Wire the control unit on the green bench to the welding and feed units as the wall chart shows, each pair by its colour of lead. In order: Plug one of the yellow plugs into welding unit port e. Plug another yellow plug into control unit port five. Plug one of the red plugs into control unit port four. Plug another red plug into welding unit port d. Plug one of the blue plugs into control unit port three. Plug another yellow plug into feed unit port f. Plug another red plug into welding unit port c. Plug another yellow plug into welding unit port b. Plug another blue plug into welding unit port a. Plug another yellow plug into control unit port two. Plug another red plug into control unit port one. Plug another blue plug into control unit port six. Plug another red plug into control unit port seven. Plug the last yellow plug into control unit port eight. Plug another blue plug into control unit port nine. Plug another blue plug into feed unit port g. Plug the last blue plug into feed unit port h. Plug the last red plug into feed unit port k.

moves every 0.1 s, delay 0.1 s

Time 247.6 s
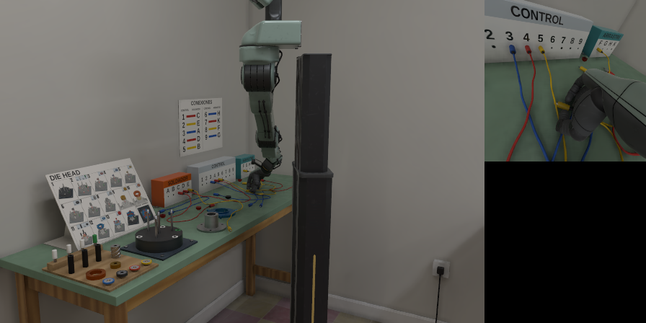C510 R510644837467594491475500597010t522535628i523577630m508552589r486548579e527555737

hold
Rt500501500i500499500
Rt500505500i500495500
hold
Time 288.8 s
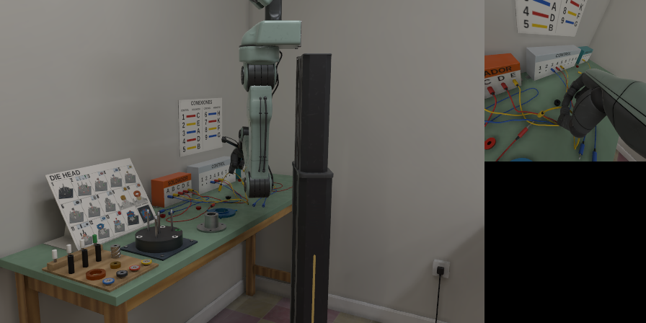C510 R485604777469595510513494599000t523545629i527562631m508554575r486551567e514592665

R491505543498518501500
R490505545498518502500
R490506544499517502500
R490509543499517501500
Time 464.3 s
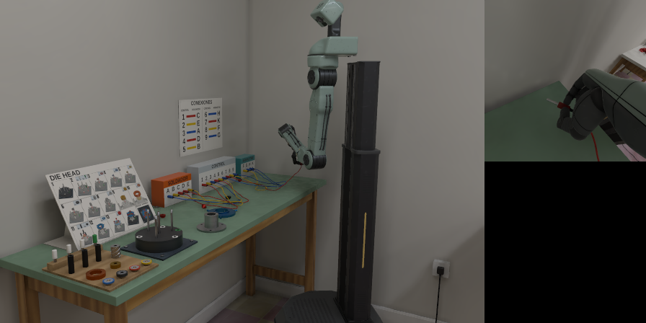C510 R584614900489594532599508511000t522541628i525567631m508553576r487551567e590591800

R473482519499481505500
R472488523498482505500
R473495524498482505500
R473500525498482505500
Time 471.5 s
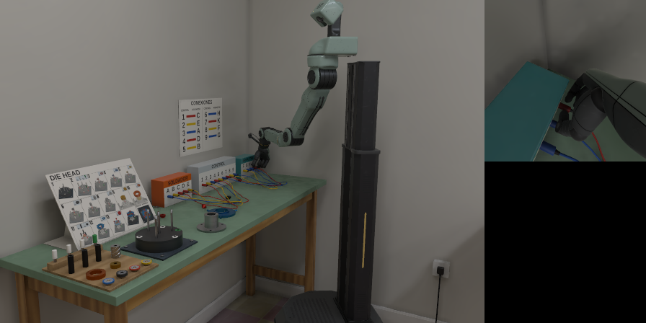C510 R521629946455589487544534583010t522535629i523577630m508553587r487549578e571570846

R518479490m500500502
R511488493
hold
hold
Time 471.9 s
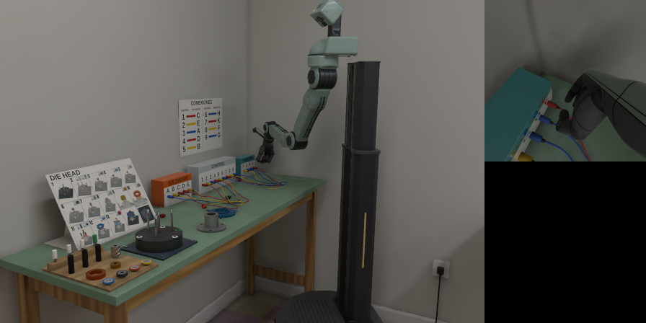C510 R527622943455589488544534583009t522536629i523577630m508552589r487548579e573573843

hold
hold
hold
hold
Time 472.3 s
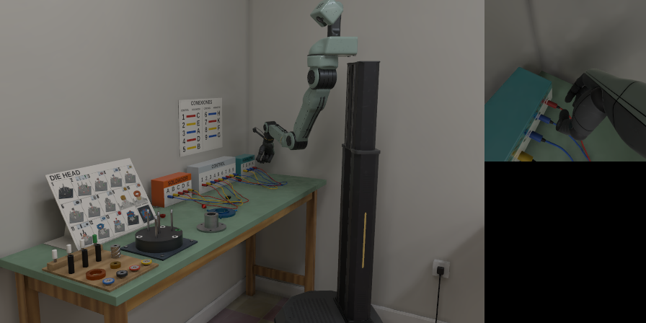C510 R527622943455589487544534583009t522536629i523577630m508553589r487548579e573573843

R496499486500499500500t500499500i500501500
R490499471
R486500458501497500500
R483499450502495499500
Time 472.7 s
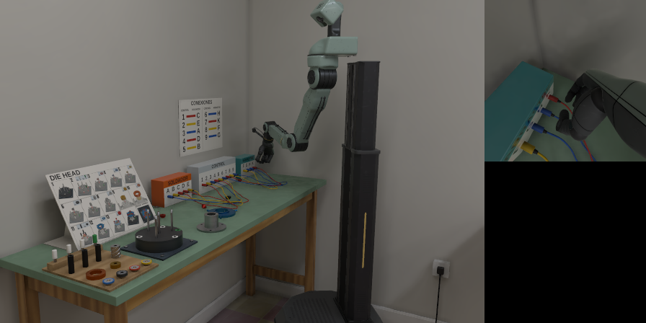C510 R524622935455589487543534584010t522536629i523577630m508553589r487548579e574578835

R482499447502494499500
R482499447502494499500
R482500448502494499500
R482500448502493499500
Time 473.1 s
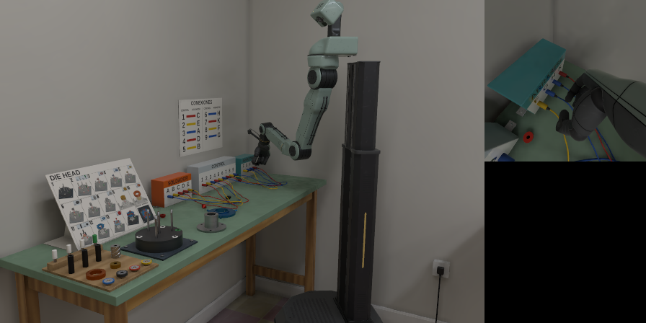C510 R516621912458590488537529588010t522536629i523577630m508553589r487548579e576586817

R482499447502492499500
R482499446502492499500
R482499447502492500500
R482499448502491500500
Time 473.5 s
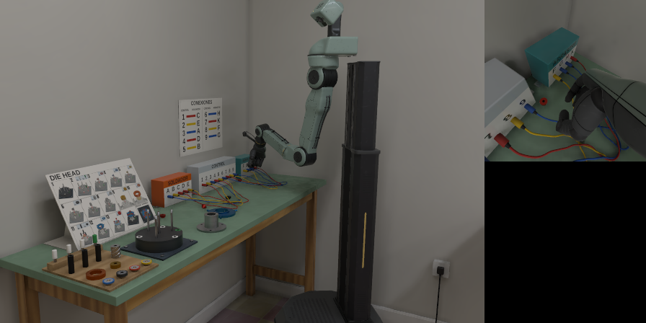C510 R509621888461591487527525593010t522536629i523577630m508553589r487548579e581590803

R482499448502491500500
R482499448502491500500
R482500447502491499500
R482500447503491499500
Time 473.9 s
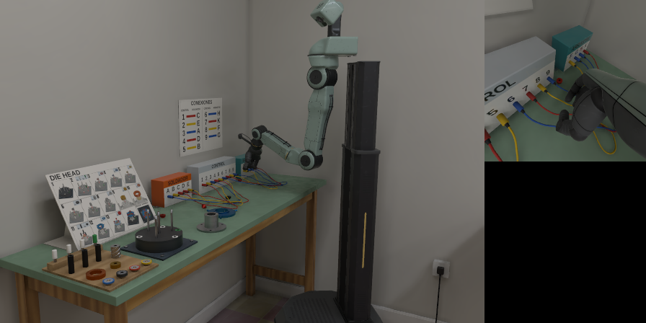C510 R501620865464592486515520597010t522536629i523577630m508553589r487548579e587592794

R482499447503491500500
R482499448502491501500
R482499448502491500500
R482499447503491500500
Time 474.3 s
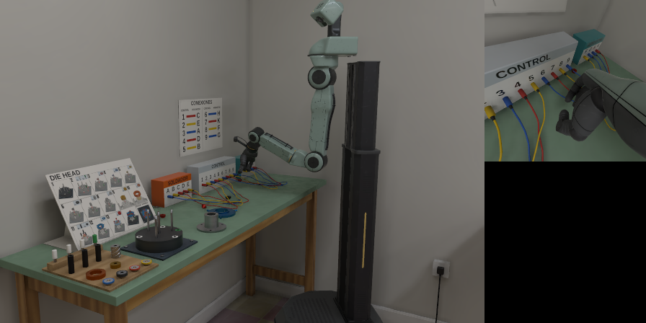C510 R493620842466593487502515599010t522536629i523577630m508553589r487548579e592592789

R482499447503491501500
R482500447502491501500
R482499448502491500500
R481499447502491500500
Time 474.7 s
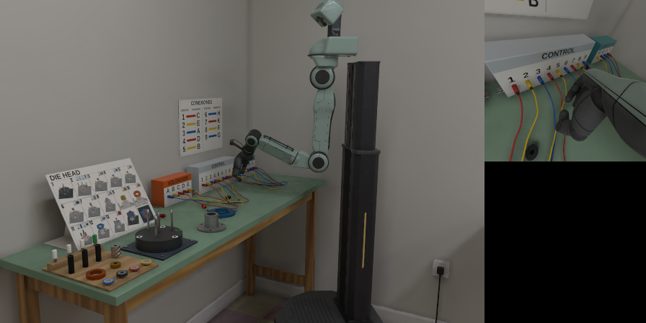C510 R486620819467594488490509599010t522536629i523577630m508553589r487548579e592592788

R481499447502492501500
R482500448502492501500
R482499447502492501500
R482499447502493501500
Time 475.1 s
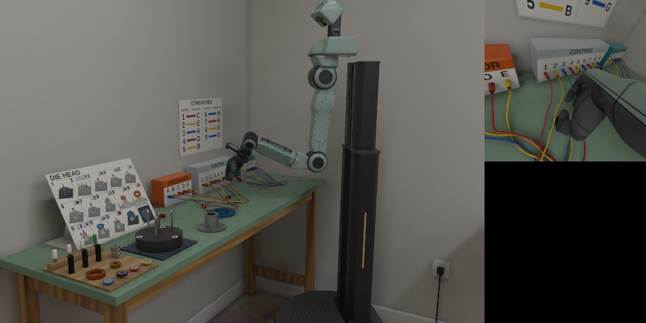C510 R478619796468594488478504597010t522536629i523577630m508553589r487548579e587592786

R482500447501494501500
R482502449501494500500
R483504453501494500500
R486507459501495501500
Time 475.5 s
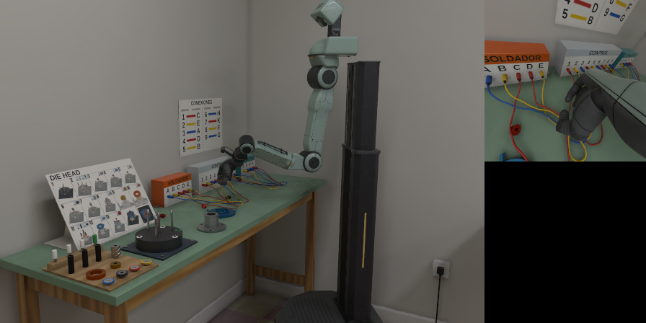C510 R470620773468594489469501595010t522536629i523577630m508553589r487548579e578590781

R491514471
R495518484
R498512494499499500500
hold
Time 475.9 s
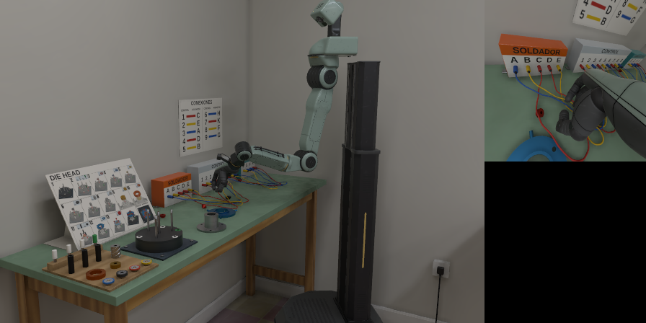C510 R467626761468594489466500594010t522535629i523577630m508553590r487548579e575590778

R500500501
hold
hold
Rt505502501i499504503m500500501
Rt530516502i497526510m499503520r500499508
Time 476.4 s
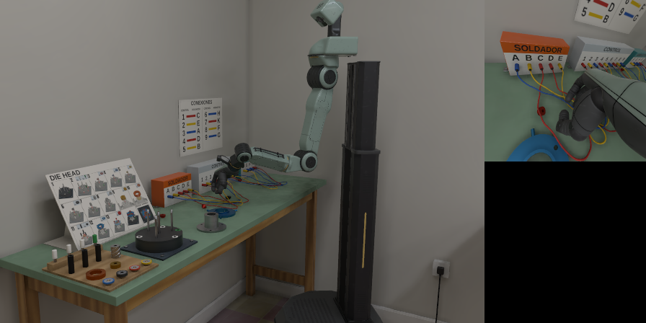C510 R467626761468594488465500594010t522536629i523578630m508553590r487548579e575590778

Rt551537494i500554509m497533553r498510539
Rt552556478i510579487m497594552r494559563
Rt527564463i511562479m499618516r491612537
Rt498554464i510536478m501595477r493608499
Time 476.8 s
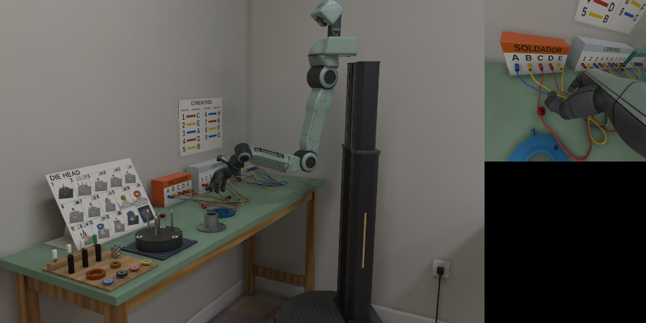C510 R467626761468594488465500594033t581580619i527649634m504615652r482579638e575590778

Rt484534476i505512489
Rt488514491i501500500m500511490r500519486
Rt496494504i493473522m499476517r501493505
Rt495475514i489435535m499418524r503449521
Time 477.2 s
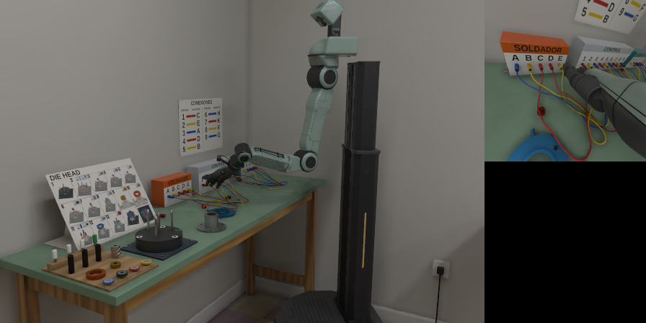C510 R467626762468594488465500594032t571623589i533668620m506681625r478668623e575590778

Rt483458515i492405527m501382486r506397500
Rt468448504i497417508m503405450r508398455
Rt465455497m502456449r506439437
Rt477472494i501484497m501491475
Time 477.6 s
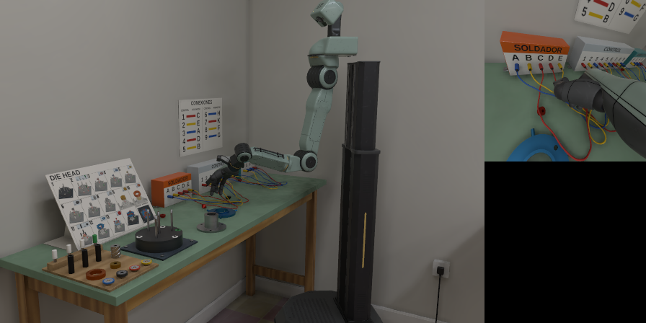C510 R467626761468594488465500594000t547575603i523566651m507556608r485553607e575590778

Rt489488495i500498499m501497492
Rt490492496i499504500m500499494r500500496
R499501500501499500500i499503500m500500495
R497503500504497500500t496497498
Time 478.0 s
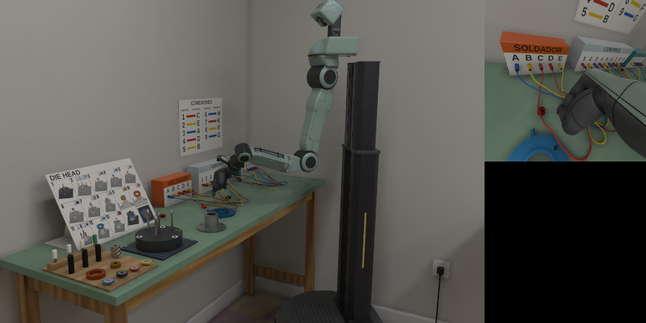C510 R467626762468594488465500594000t531555599i523557648m508552591r486548580e575590778

R494506499506495501500t497498498i499503501
R491509499507494501500i499503501
R489511500507493501500t499500499i500502502
R489511499506494502500i500502501
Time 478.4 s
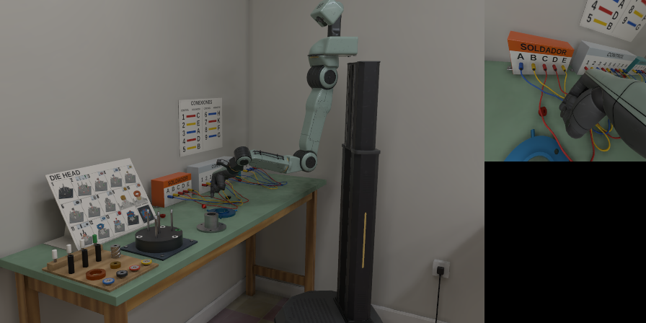C510 R463629762468595494458491590000t527553597i523561649m508553590r486548580e574589778

R491511499504496502500i500499500
R493511498i501495499
R494509497i501495499
R494506496i500497499
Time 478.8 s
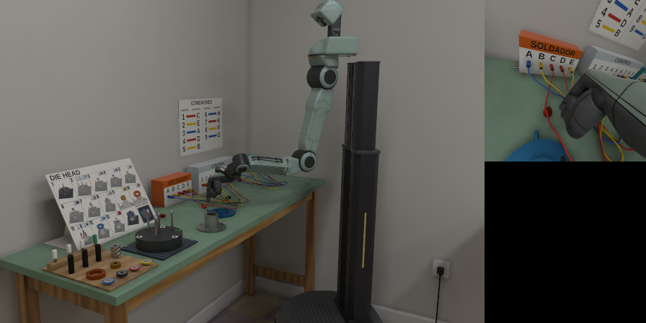C510 R459634761467594498454486587000t527553597i523559649m508553590r486548580e573589777

R494504496
R495502496
R496500496i500502501
R496499496
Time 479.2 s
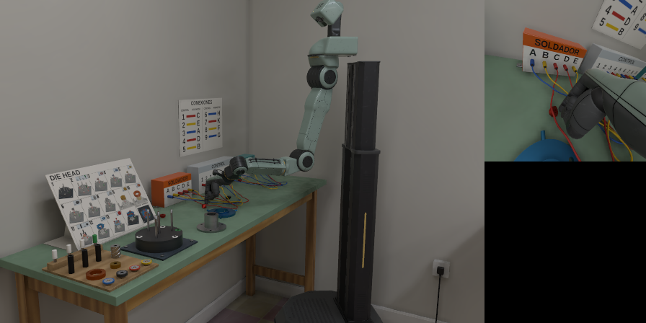C510 R457636759466594497454486588000t527552597i523556648m508553590r486548580e570588775

R496500497i500501500
R496500497
R497500497
R497500497i499502501
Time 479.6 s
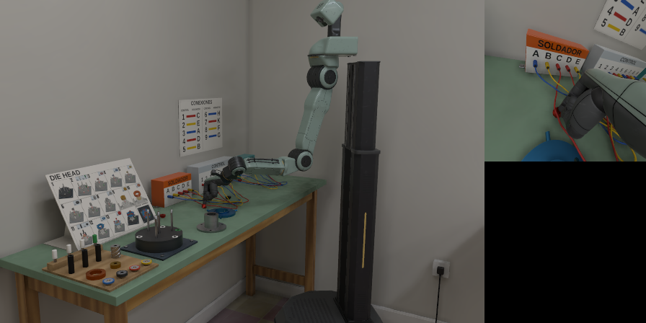C510 R455636758466594497454486588000t527552597i524556648m508553590r486548580e568588774

R497500498
R497500498
Ri500501500
hold
